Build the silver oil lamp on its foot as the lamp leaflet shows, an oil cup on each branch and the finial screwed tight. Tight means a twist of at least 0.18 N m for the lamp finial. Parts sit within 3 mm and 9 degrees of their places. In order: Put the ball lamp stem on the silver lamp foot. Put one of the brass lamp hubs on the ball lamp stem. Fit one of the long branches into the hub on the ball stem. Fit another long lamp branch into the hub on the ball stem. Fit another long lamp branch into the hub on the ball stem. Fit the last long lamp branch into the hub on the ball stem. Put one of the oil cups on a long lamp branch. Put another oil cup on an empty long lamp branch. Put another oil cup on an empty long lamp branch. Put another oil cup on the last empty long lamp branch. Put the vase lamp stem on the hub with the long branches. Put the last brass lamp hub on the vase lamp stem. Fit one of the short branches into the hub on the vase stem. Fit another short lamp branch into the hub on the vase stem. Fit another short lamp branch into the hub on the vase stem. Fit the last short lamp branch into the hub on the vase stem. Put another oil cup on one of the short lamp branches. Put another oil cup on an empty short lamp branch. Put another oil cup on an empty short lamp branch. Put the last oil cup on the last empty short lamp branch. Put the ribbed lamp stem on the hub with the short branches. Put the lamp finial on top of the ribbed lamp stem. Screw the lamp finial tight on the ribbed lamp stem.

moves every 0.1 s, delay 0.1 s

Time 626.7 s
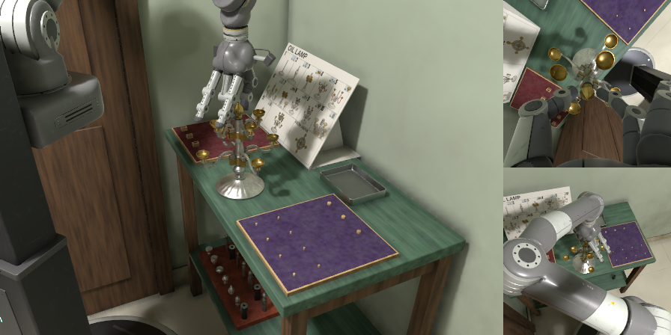C531 R493615521500600501452501412033t500471676i530623659m500527678r470624657e406506549

R500500501500471500500
R501500500500471500500
R500500500500471500500
R499500500500470500500
R500500500499470500500
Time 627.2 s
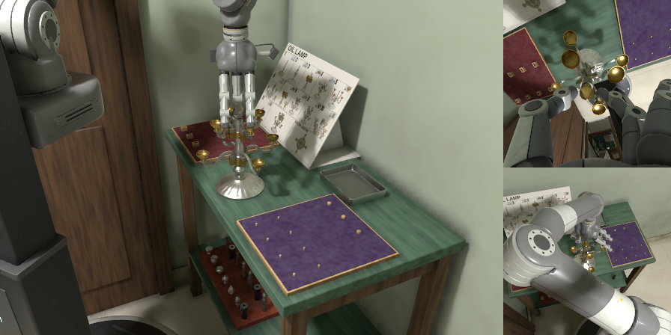C531 R492615522500600500514500401033t500471676i530623659m500527678r470624657e410495541

R501499500499471500500
R500499500500473500500
R499500500500483500500
hold
hold
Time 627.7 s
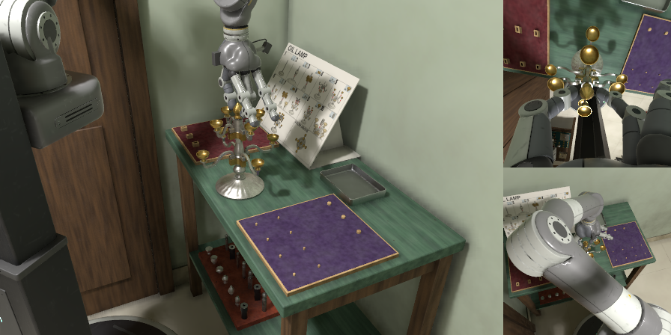C531 R492615521500600500555500417033t500471676i530623659m500527678r470624657e412489536

hold
hold
hold
hold
Rt500504500i500502498m500495500
Rt500505500m500494500
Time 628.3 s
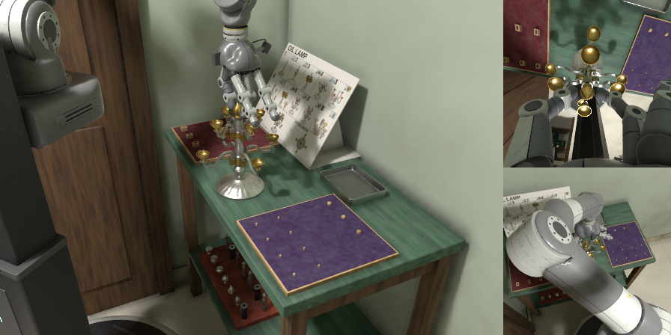C531 R492615522500600500555500417033t500471676i530623659m500527678r470624657e412489536

Rt500505500m500494500
Rt500505500m500494500
Rt500501500m500497499
Rt500503499i500501499m500493497r500498502
Rt500505498i500497503m500490496r500493506
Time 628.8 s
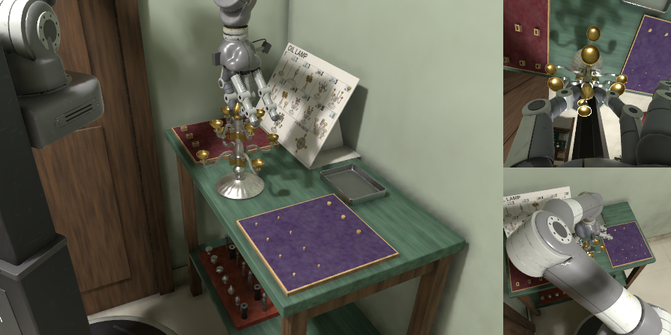C531 R492615522500600500555500417024t500475676i530622660m500522679r470624657e412489536

Ri500493506
Rt500506498i500491507m500489497r500492506
Ri500492506r500492506
Ri500494504r500492506
Ri500495503r500492505
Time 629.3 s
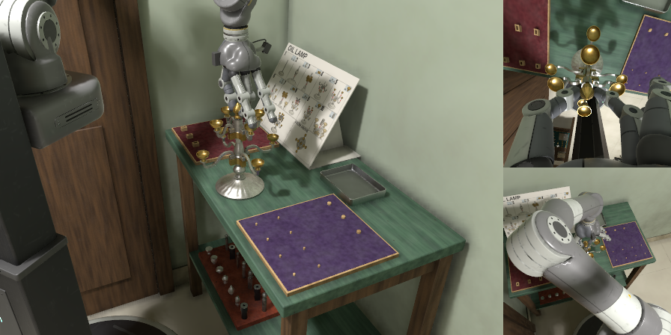C531 R492615522500600500555500417023t500476676i530612668m500522678r470613666e412489536

Ri500495503r500492505
Ri500494504r500492505
Ri500494503r500492504
hold
hold
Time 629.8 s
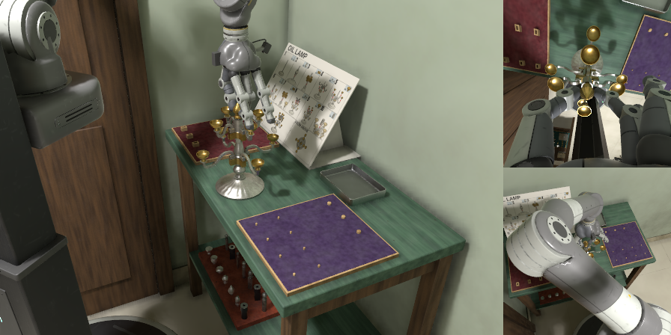C531 R492615522500600500555500417023t500476676i530602673m500522679r470600674e412489536

Ri500496502r500495502
Ri500495502
hold
Ri500496502
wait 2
R500500501500509500500
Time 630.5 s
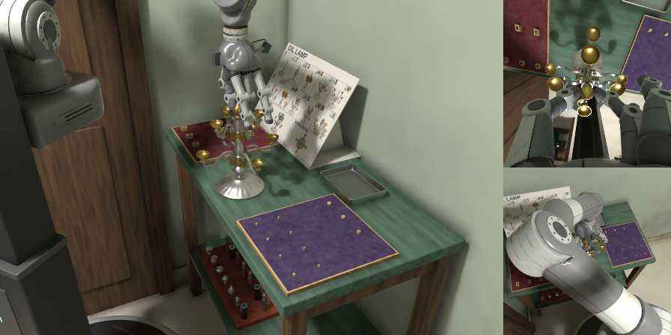C531 R492615522500600500555500417023t500476676i530595676m500522679r470595676e412489536

R500500501501525500500
R500500500501535500500
R500500500500538500500
R500500500500539500500
R500500500500539500500
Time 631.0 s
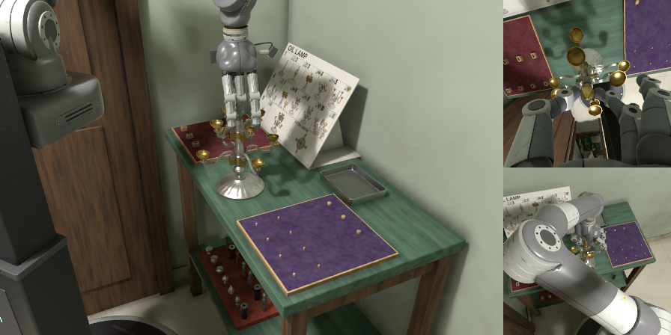C531 R492615521500600500511500401023t500476676i530595677m500522679r470595676e409495542

R500500500500538500500
R500500500501537500500
R500500500501537500500
R500500500500537500500
R500500500500537500500
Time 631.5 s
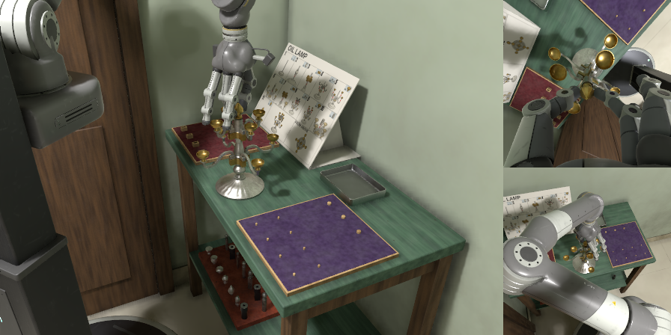C531 R492615521500600501441501419023t500476676i530595677m500522679r470595676e405507549

R500500500500537500500
R500500500501538500500
R501500500501538500500
R501500500500538500500
R500500500500538500500
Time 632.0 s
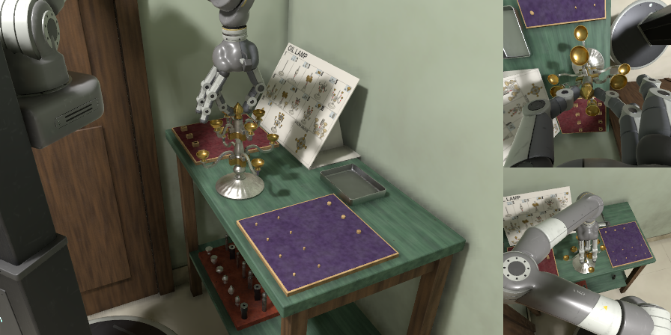C531 R492615521501600501402501479023t500476676i530595677m500522679r470595676e402519555

R500500500501538500500
R501500500501539500500
R501500500500535501500
R500500500500527501500
R500500500500520500500
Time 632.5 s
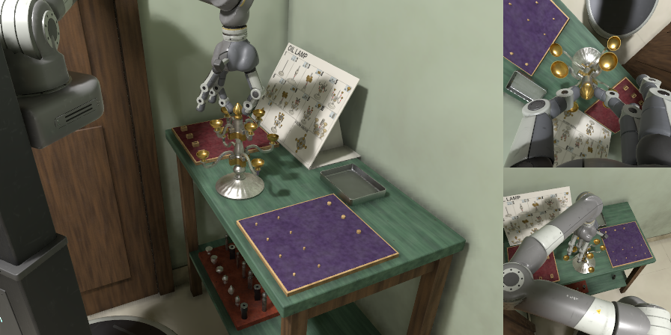C531 R492615521501600501413501549023t500476676i530595677m500521679r470595676e401532559

R500500500500518500500
R500500500500518500500
R500500499501518500500
R500500499501517500500
R500500499500511500500
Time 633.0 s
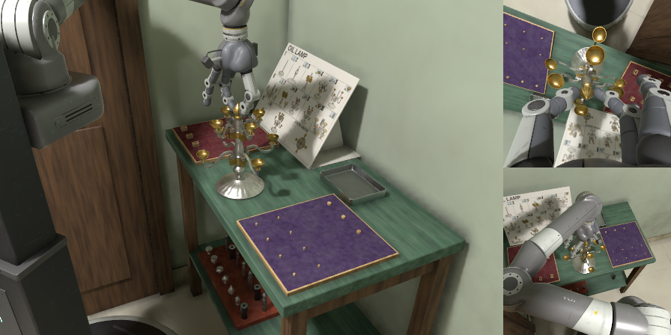C531 R492615521501600501437500578023t500475676i530595677m500521679r470595676e400538560

R500500500
hold
hold
R500500500500500500500t500503499m500494498
Rt500501500m500499500
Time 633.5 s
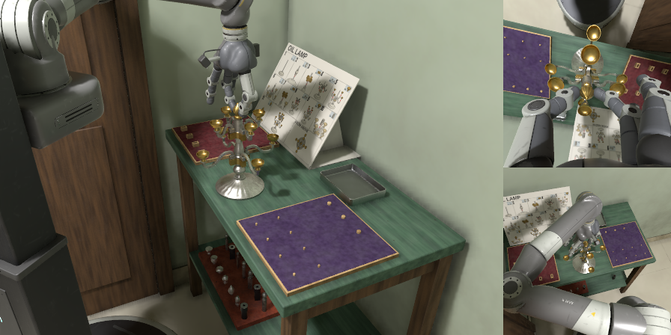C531 R492615521501600501445500583023t500476676i530595677m500521679r470595676e400545561

Rt500499500m500501500
Rt500497500m500503500
Rt500496500m500504500
Rt500495500i500507497m500506500r500507497
Rt500497500i500517491m500504500r500518490
Rt500499500i500521487m500501499r500520488
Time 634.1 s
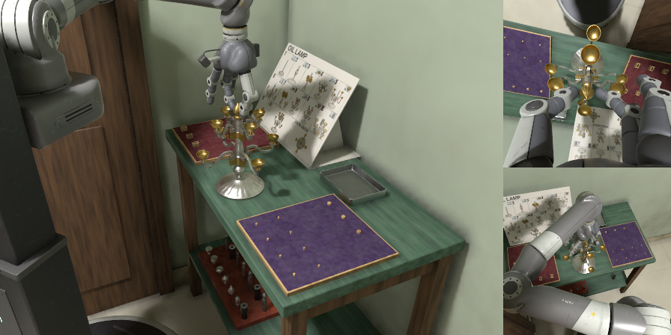C531 R492615521501600500445500584032t500471676i530596676m500526679r470596676e400545561

Ri500518487r500518488
Ri500511491r500513491
Ri500508493r500508493
Ri500506495r500504496
Rr500503497
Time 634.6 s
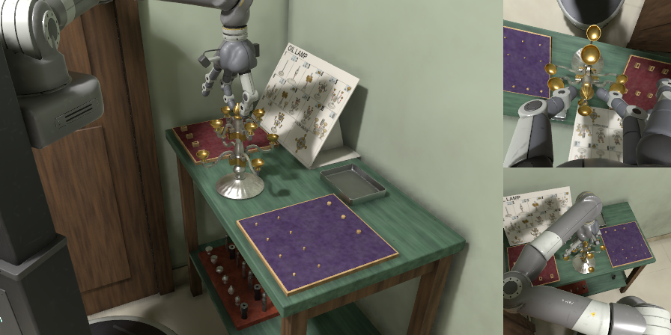C531 R492615521501600500445500584034t500470676i530622659m500527678r470621660e400545561

hold
Rr500505496
Rr500505496
hold
Rr500501499
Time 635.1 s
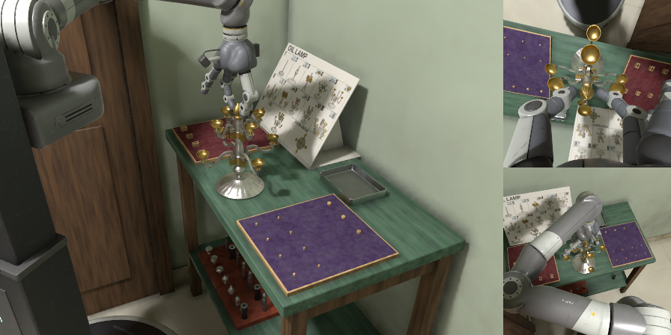C531 R492615521501600500445500584034t500470676i530625657m500527678r470624658e400545561

Rr500501499
hold
R500500500500494500500r500502498
R500500499500482500500
R500500499500473500500
R500499499500470500500
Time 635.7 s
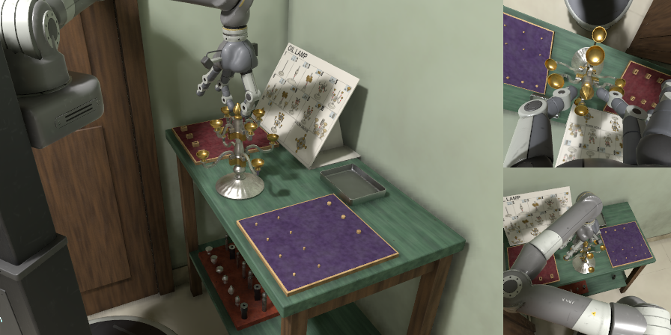C531 R492615520501600501431500572034t500470676i530625657m500527678r470623659e400543561

R500499500499470500500
R500500500499471499500
R500500500500470499500
R499500500500470500500
R500499500499471500500
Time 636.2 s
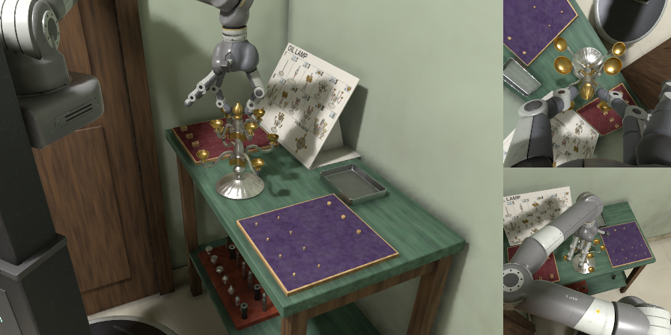C531 R492615520501600501401501516034t500470676i530625657m500527678r470623659e401530559

R500500500499471500500
R500500500500470500500
R500499499500470500500
R500499499500470500500
R500500500500470500500
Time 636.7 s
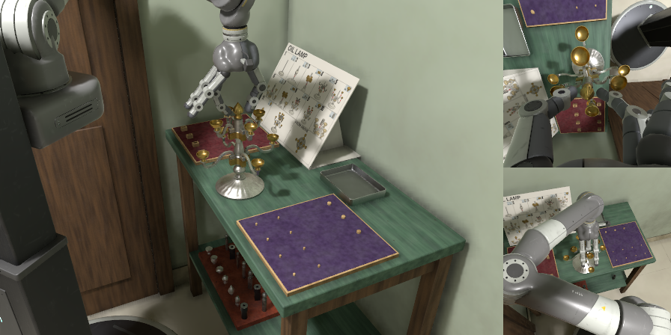C531 R492615520501600501407501464034t500470676i530625657m500527678r470623659e402521556

R500500501500471499500
R500500500499471499500
R499499500499471500500
R500499500500470500500
R500500500500470500500
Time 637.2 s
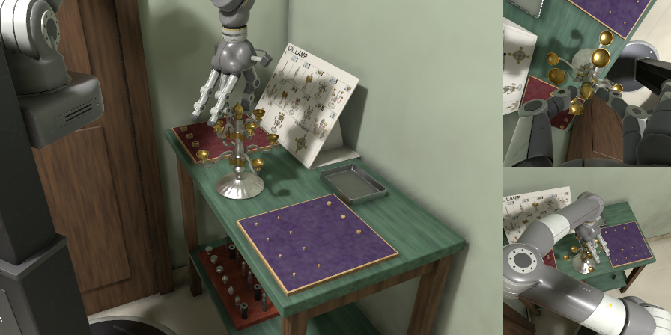C531 R492615521501600501441501419034t500470676i530625657m500527678r470623659e404511552

R499500500500471500500
R500500500500471500500
R500500500499470500500
R500499500499470500500
R500499500500471500500
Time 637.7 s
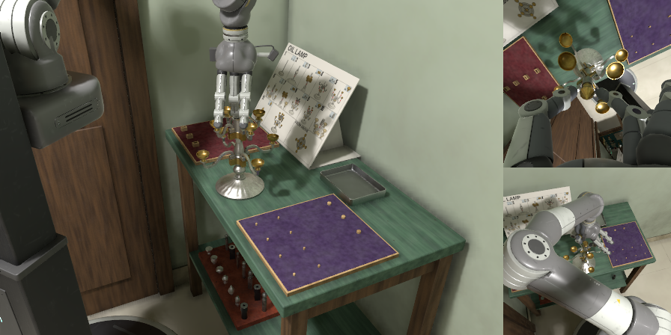C531 R492615521500600500496500400034t500470676i530625657m500527678r470623659e407500545

R500500500500471500500
R500500500500470500500
R500500501500470500500
R500499501500476500500
R500499500500489500500
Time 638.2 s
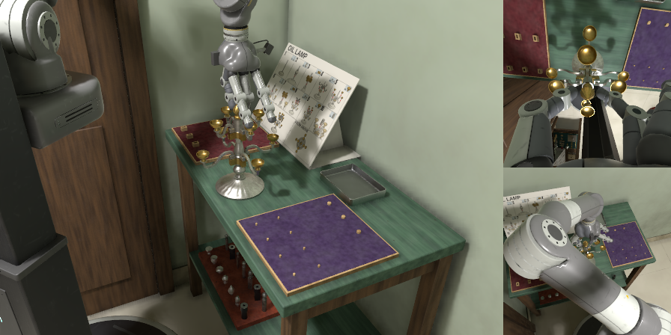C531 R492615522500600500550500414034t500470676i530625657m500527678r470623659e411491538

hold
hold
hold
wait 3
Rt500506500m500495500r500502498
hold
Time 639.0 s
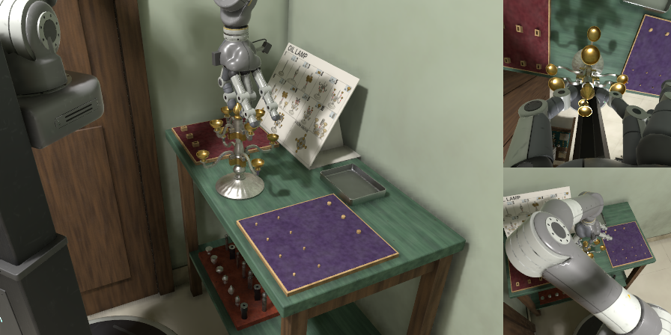C531 R492615522500600500555500416034t500470676i530625657m500527678r470623659e412490537

Rt500506500m500495500
Rt500506500m500499500
Rt500501500
Rt500503498i500498502m500494498r500502498
Rt500506498i500493506m500490497r500498502
Rt500506498i500493506m500490497r500493505
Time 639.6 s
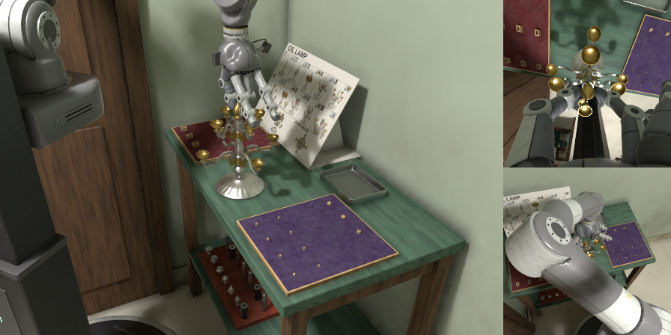C531 R492615522500600500555500416024t500476676i530624657m500524678r470622660e412490537

Ri500492506r500491507
Ri500492506r500493506
Ri500492506r500497502
Ri500492505r500498501
Ri500492505r500496502
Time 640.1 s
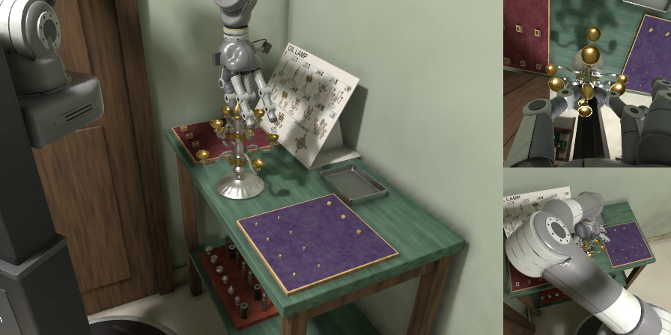C531 R492615522500600500555500416023t500477676i530612667m500523678r470610669e412490537

Ri500492505r500495503
Ri500492505r500495503
Ri500493504r500495503
hold
hold
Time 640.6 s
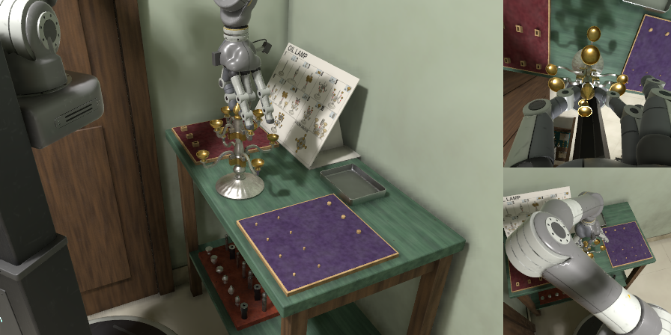C531 R492615522500600500555500416023t500477676i530600674m500523678r470603673e412490537

hold
Ri500498501r500498501
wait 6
R500500500500507500500
R500500500500523500500
R500500500500535500500
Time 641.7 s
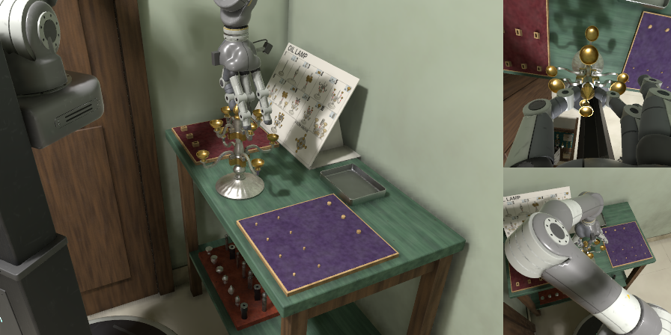C531 R492615522500600500547500411023t500477676i530597676m500523678r470600675e412491537

R500500500500538500500
R500500500500538500500
R500500500501539500500
R500500500501539500500
R500500500500538500500
